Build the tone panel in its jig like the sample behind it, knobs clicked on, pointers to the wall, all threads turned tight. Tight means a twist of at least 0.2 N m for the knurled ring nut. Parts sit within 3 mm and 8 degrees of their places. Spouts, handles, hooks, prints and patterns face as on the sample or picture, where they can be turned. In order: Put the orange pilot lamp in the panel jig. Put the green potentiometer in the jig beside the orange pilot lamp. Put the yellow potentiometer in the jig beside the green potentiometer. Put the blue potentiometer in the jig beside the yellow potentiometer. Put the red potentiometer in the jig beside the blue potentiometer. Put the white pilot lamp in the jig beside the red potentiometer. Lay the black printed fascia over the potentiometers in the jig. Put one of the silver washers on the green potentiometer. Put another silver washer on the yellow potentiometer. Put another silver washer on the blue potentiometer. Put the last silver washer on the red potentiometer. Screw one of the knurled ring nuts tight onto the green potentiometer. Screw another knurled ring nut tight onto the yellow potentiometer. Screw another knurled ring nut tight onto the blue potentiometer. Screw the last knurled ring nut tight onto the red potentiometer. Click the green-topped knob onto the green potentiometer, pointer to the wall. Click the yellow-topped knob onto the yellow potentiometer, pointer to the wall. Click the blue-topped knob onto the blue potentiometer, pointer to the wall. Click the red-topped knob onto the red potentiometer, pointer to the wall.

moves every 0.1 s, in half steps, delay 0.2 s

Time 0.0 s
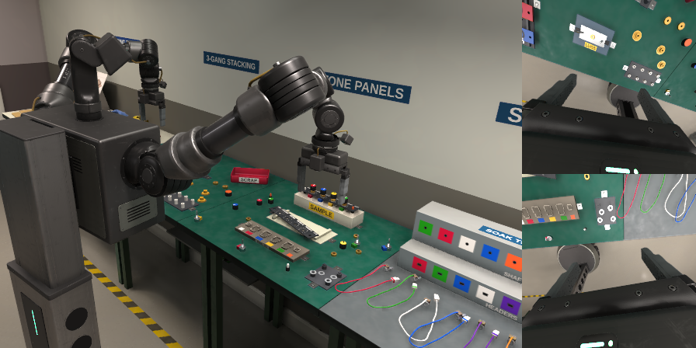C522 R546620511500600500580500440110e519539456 L394622683500600500580500440110e345546646

hold
R500496500 L500498500
R500490500e500490500 L500490500e500490500
R500480500e500480500 L500478500e500478500
R500468500e501468498 L498468499e500466500
R498460499e500460500 L498460499e500460500
R498450499e498454499 L500450500e501454498
R500446500e496450500 L500446500e501452498
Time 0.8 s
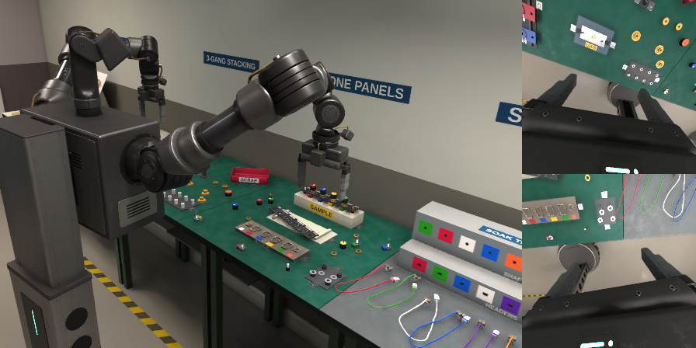C522 R546616511500600500580500440110e519535456 L394618683500600500580500440110e345542646

R500446500e497450501 L500448500e501452498
R500454500e500454500 L500454500e500454500
R500458500e500456500 L500456500e500456500
R500458500e500456500 L500456500e500456500
R500454500e500456500 L500454500e500456500
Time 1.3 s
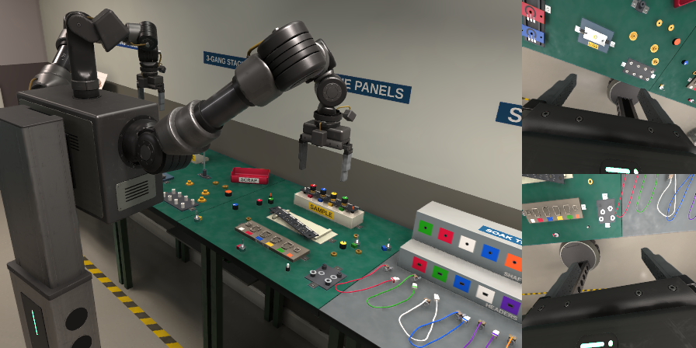C522 R546602511500600500580500440110e518522456 L394605683500600500580500440110e345530646

R500456500e500458500 L500458500e500456500
R500456500e500456500 L500456500e500458500
R500458500e500456500 L500458500e500458500
R500456500e500456500 L500456500e500456500
R498458499e501458498 L498460499e500458500
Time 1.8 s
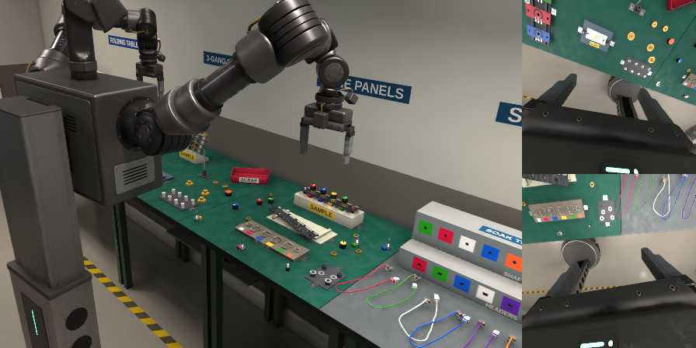C522 R546591511500600500580500440110e518511456 L394594683500600500580500440110e345519646

R500458500e500458500 L500458500e500458500
R500456500e500458500 L500456500e500458500
R500456500e500456500 L500456500e500456500
R500458500e501458498 L500458500e500456500
R500458500e500458500 L500458500e500456500
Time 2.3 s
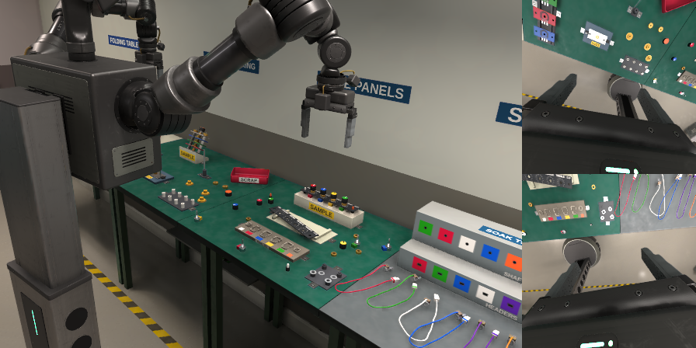C522 R546580511500600500580500440110e518500456 L394583683500600500580500440110e345508646

R500458500e500458500 L498458499e500458500
R500458500e500458500 L498458499e499460502
R498458499e500456500 L500456500e499458502
R498460499e503458499 L500460500e499458502
R500468500e505462498 L500468500e498460504
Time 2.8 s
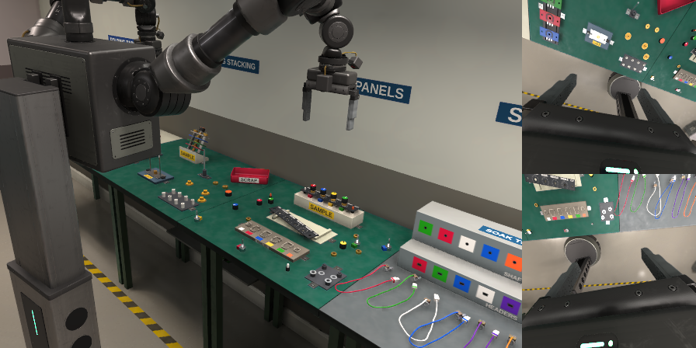C522 R546569511500600500580500440110e518489456 L394572683500600500580500440110e345497646

R500478500e504474500 L500480500e498472504
L500490500
hold
hold
R500496500
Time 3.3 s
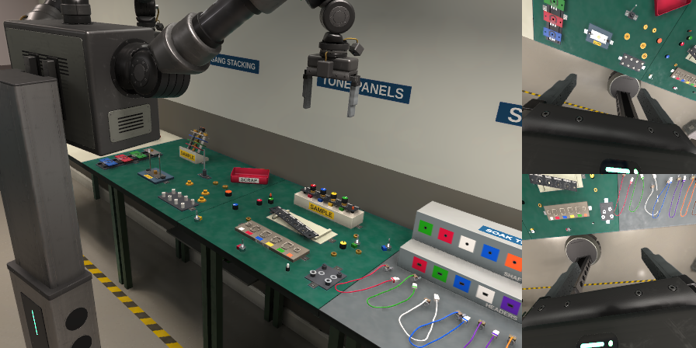C522 R546563511500600500580500440110e519481456 L394565683500600500580500440110e345489647

hold
hold
B502500501
L500500500 B511500505
B525500512
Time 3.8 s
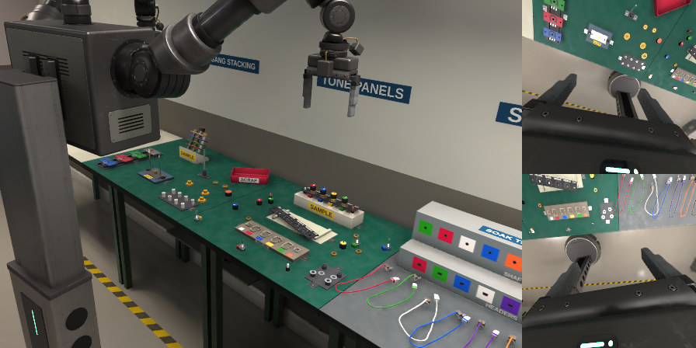C522 R546562511500600500580500440110e519481456 L394565683500600500580500440110e345489646

B539501518
B549501523
R507504517 L505508516 B557501526
B560501527
L497500501 B558501527
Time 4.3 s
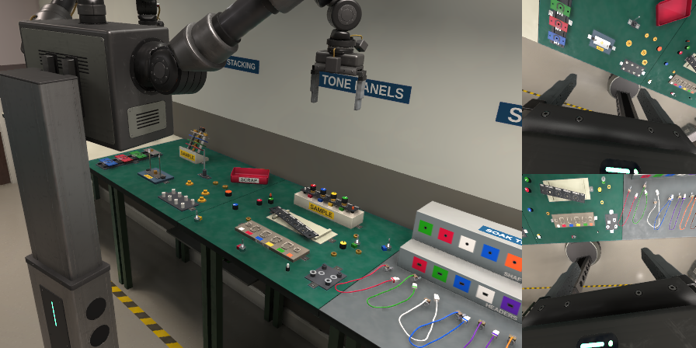C522 R554562531500600501583500444110e530481475 L394564695500600500583500444110e347489657

B553501525
B543501520
B531501515
L498496492 B517500508
hold
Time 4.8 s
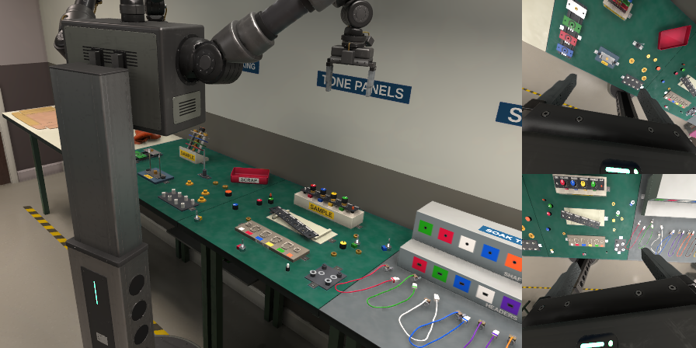C522 R569563572500600500588500452110e550481513 L394566721500600500588500452110e350489676

hold
hold
hold
hold
hold
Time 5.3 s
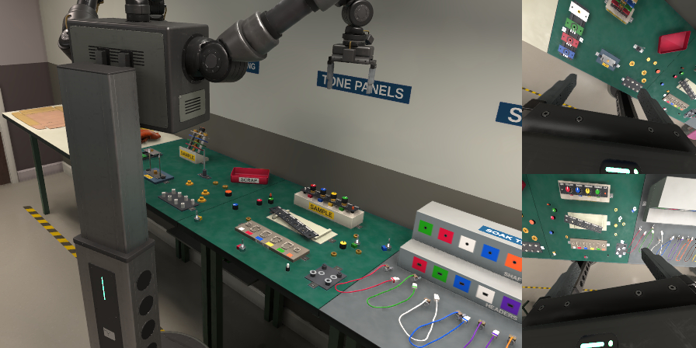C522 R570562577500600500589500454110e552481519 L393565723500600500589500454110e350489679

L501502506
hold
hold
hold
hold
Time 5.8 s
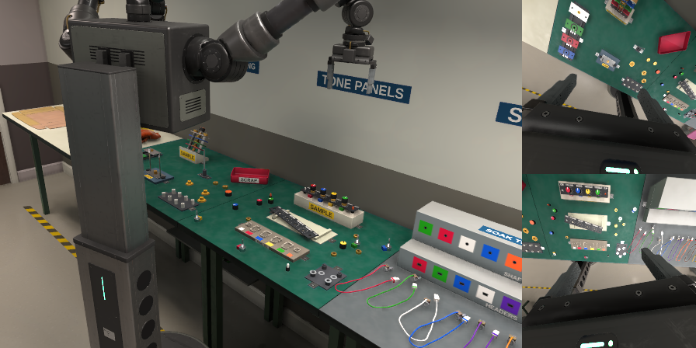C522 R570562578500600500589500454110e552481519 L394565724500600500589500454110e350489679

E506500
E511500
E512500
hold
hold
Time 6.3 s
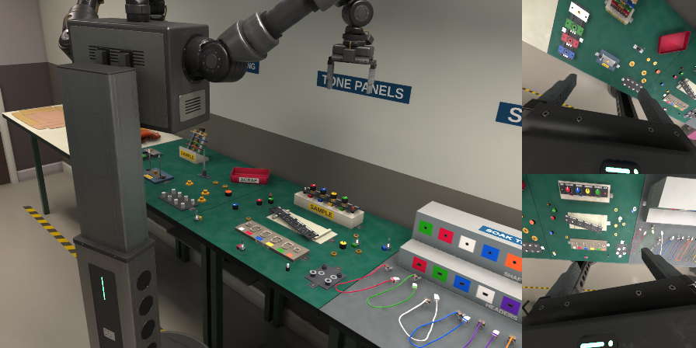C522 R570562578500600500589500454110e552481519 L394565724500600500589500454110e350489679

hold
hold
hold
hold
hold
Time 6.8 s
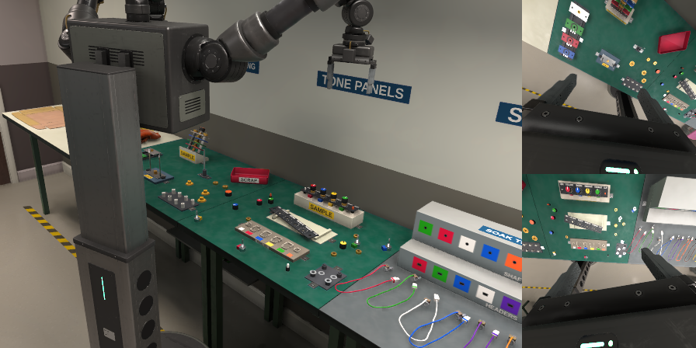C522 R570562578500600500589500454110e552481519 L394565724500600500589500454110e350489679

hold
R502502497502502501500
R506508492503506502500
R511512485506508502500
R513518482509512504500e508526466
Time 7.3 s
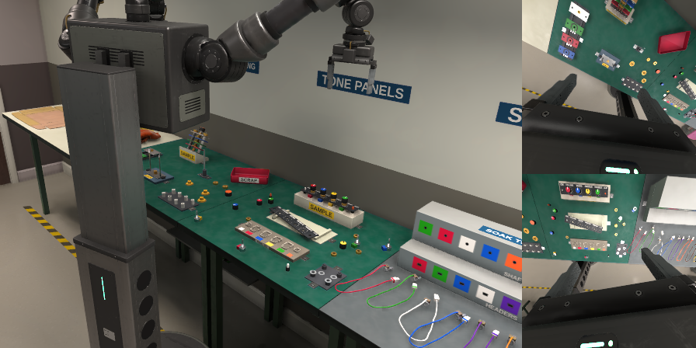C522 R570563577499600501588501453110e552482518 L393565724500600500589500454110e350489679

R515524479511514505500e510532460
R515532479511518508500e513544455
R515542479513518509500e515556452
R512552484516520512500e517568450
R507560490518520513500
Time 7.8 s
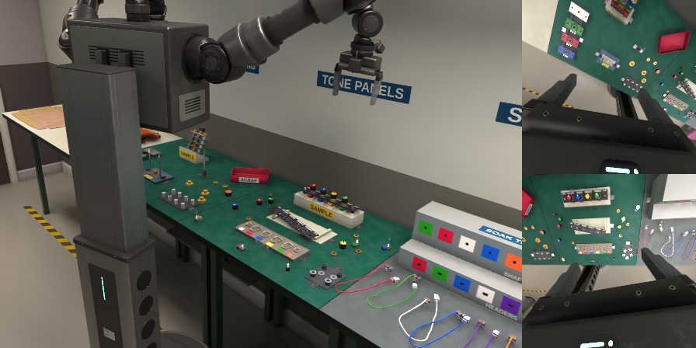C522 R574569573495599510581510443110e555489509 L393565723500600500589500454110e350489679

R501568498517520515500
R493576510517518517500
R486582527517516520500e525602483
R475588544516512522500e528616496
R462594562515508523500e530622517
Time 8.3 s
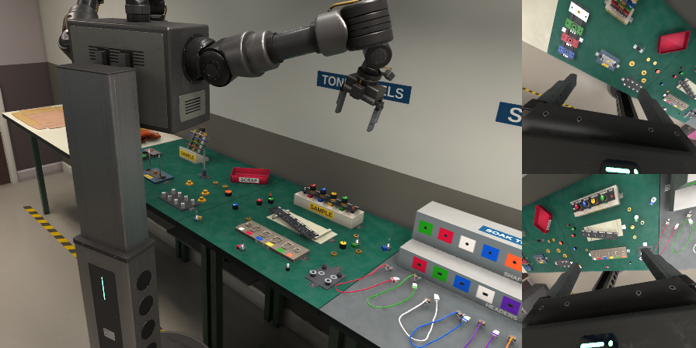C522 R574586572484595526568530433110e560510498 L394565723500600500589500454110e350489679

R451596581514506525500e529622538
R437598596511502525500e530620557
R427600603507496525500e527618582
R418596611502492521500e521606600
R408596611499488519500e517590616
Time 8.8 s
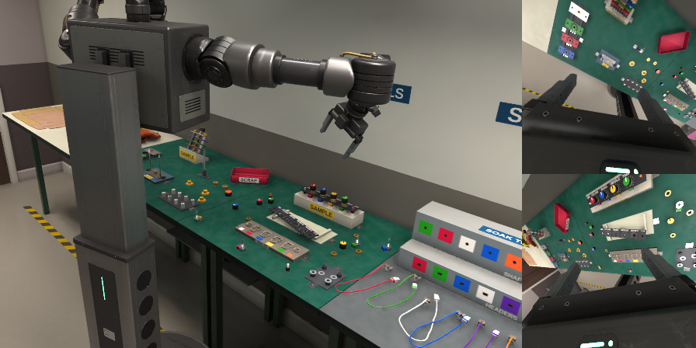C522 R562610591466586538555551434110e567541504 L394565723500600500589500454110e350489679

R402592607494484515500e508578628
R397588600490480510500e500566639
R397582593489478505500e492548643
R402574587490476497500e484530644
R409564577489474492500e475518643
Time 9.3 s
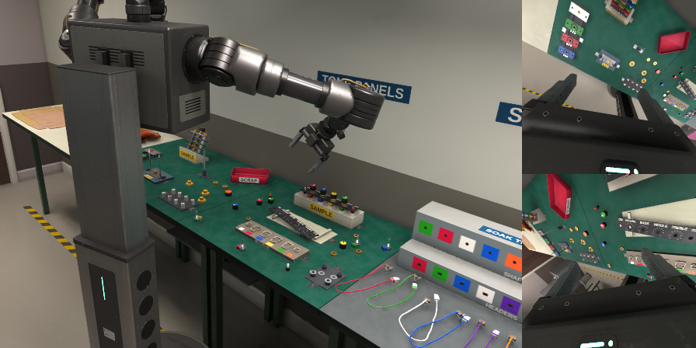C522 R538634618449581528556556440110e571564535 L394565724500600500589500454110e350489679

R419554570491474486500e468506638
R432546562491474481500e462492633
R446540557491474476500e455482629
R462532552493476472500e453474619
R476524549497476470500e451466608
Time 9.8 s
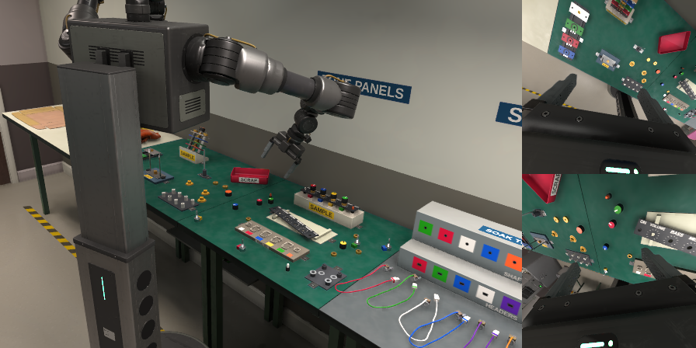C522 R517649637454588509575544450110e564568571 L393565724500600500589500454110e350489679

R487516548498478469500e448462598
R499510546500480470500e448462588
R506504542500482470500e451462571
R513498539501484471500e453462565
R514494535502486474500e459466549
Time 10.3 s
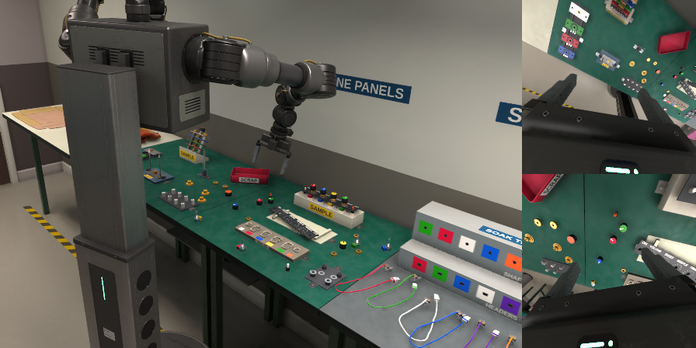C522 R513654650477597499592521466110e551560598 L393565724500600500589500454110e350489679

R514492532503488480500e464472543
R513492527503492482500e470476535
R512492521502494487500
R508494513502496491500
hold
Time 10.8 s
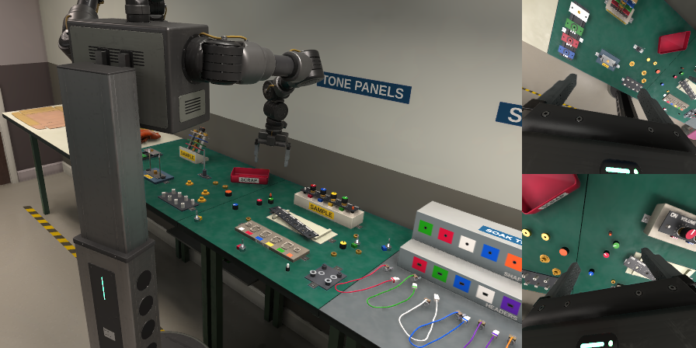C522 R516653658497600499597503476110e541551611 L393565724500600500589500454110e350489679

hold
R500500500
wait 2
R500512500500500500460
R500528500501500498460
R500552497501500498460
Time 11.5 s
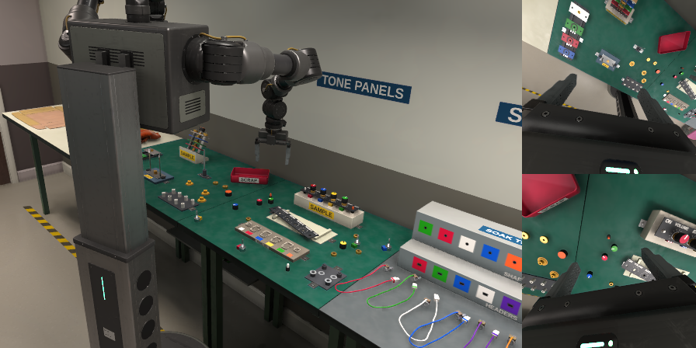C522 R517652659500600500597500477110e539550612 L393565724500600500589500454110e350489679

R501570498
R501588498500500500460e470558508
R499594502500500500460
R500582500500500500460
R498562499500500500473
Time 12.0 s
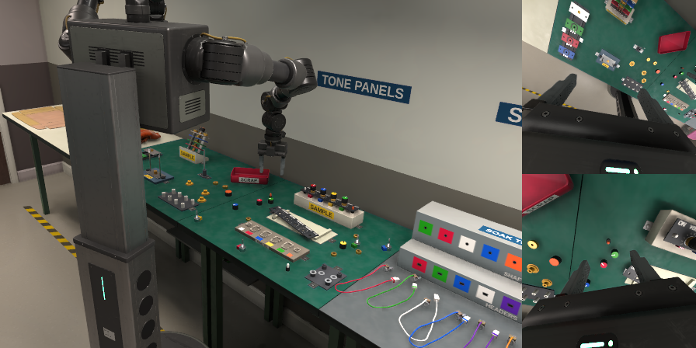C522 R517666659500600500597500477066e535560613 L393565724500600500589500454110e350489679

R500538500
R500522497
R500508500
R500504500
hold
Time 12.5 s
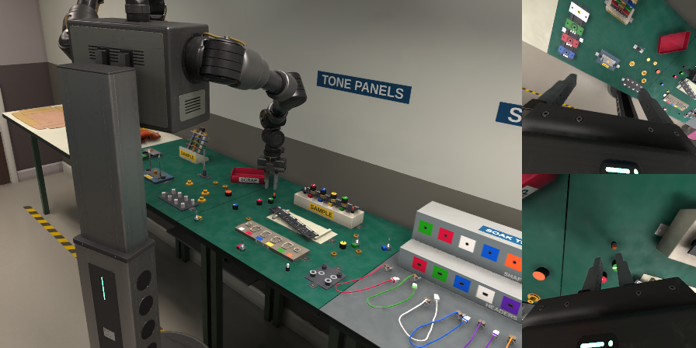C522 R517681659500600499597500477024e528571614 L393565724500600500589500454110e350489679

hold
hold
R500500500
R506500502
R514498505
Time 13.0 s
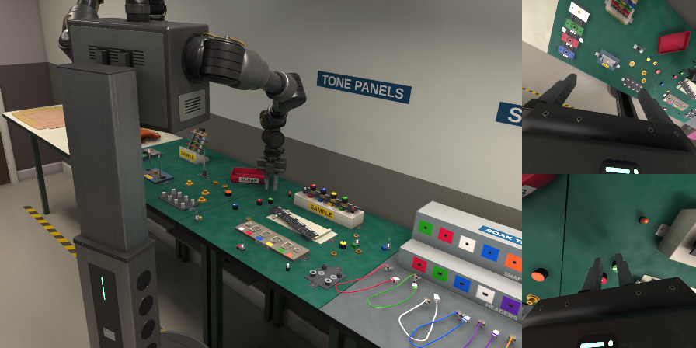C522 R517681659500600500597500477024e528571614 L393565724500600500589500454110e350489679

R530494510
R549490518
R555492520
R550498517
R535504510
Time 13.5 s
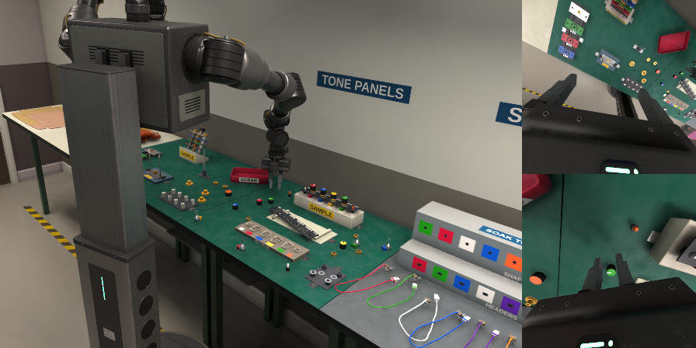C522 R523680661500600500597500477024e527571614 L393565724500600500589500454110e350489679

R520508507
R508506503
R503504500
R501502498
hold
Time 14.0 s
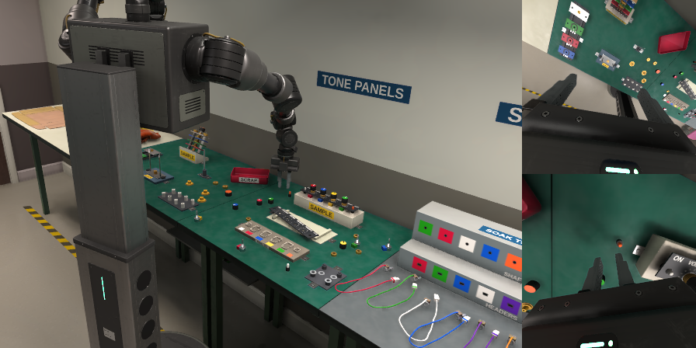C522 R531681664500600500597500477024e524574615 L393565724500600500589500454110e350489679

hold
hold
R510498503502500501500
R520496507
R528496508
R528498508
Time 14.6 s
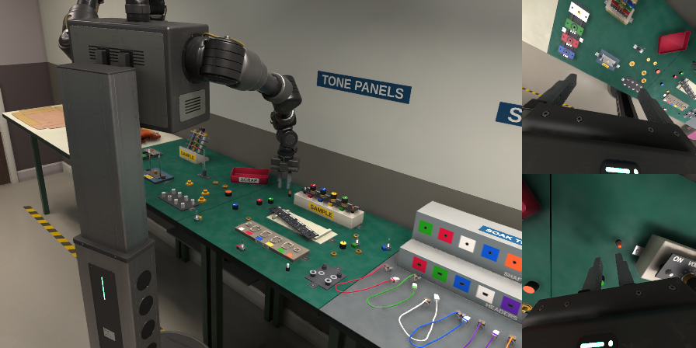C522 R532681664500600500597500477024e524574615 L393565724500600500589500454110e350489679

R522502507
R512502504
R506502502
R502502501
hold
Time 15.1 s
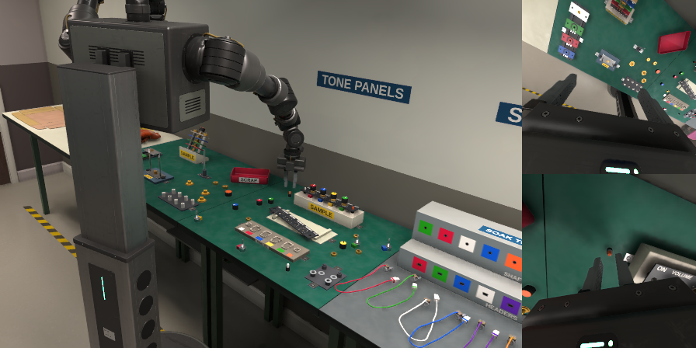C522 R538681666500600500597500477024e520576616 L393565724500600500589500454110e350489679

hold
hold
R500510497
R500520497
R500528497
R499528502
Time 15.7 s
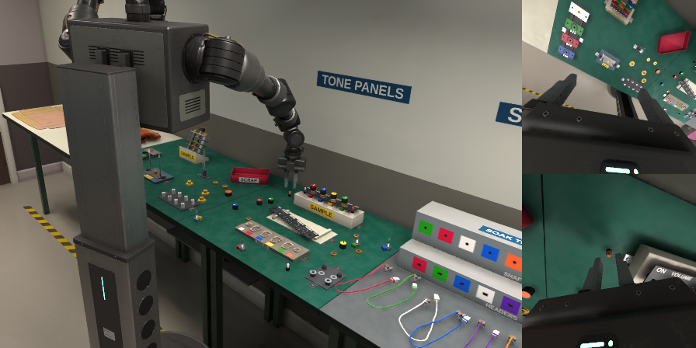C522 R538682666500600501597500477024e518578616 L393565724500600500589500454110e350489679

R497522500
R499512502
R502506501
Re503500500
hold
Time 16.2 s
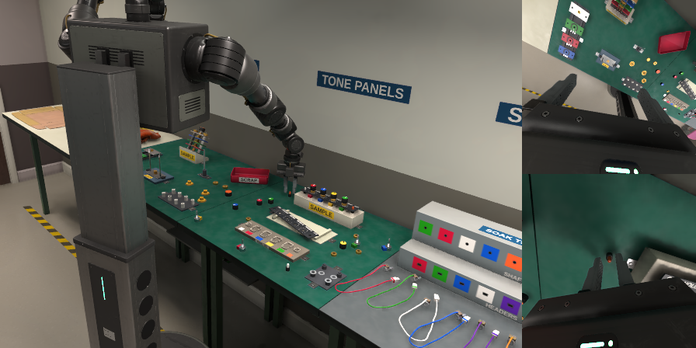C522 R537688666500600500597500477024e510586616 L393565724500600500589500454110e350489679

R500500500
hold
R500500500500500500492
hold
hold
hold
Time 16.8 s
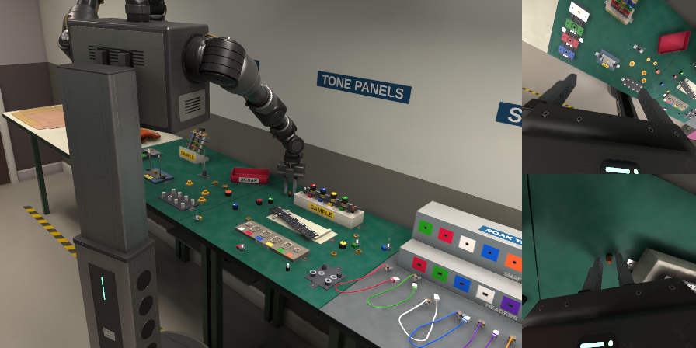C522 R537688666500600500597500477024e510586615 L393565724500600500589500454110e350489679

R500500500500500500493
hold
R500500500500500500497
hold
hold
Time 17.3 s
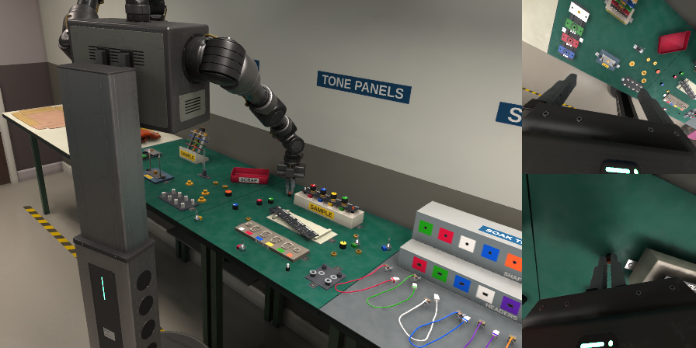C522 R538689666500600500597500477008e510586615 L393565724500600500589500454110e350489679

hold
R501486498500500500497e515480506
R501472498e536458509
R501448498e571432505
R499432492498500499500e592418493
